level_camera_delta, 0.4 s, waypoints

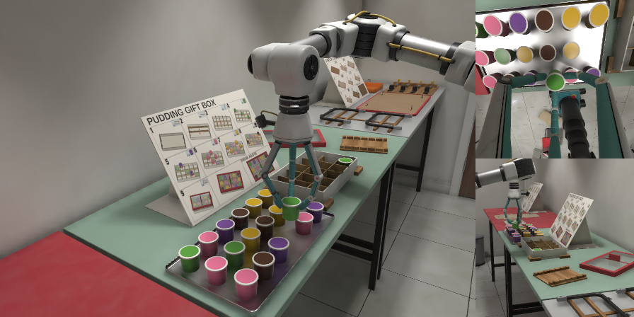R 102 378 690, -1 100 -1, 94 1 35, 40, tips 0 -25 199, 24 14 199, -23 13 199. Base. Camera 482, -1 37 93, 100 4 0

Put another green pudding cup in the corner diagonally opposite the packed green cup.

R505494667497514510485t500507498i490495498m510495498 B500500500
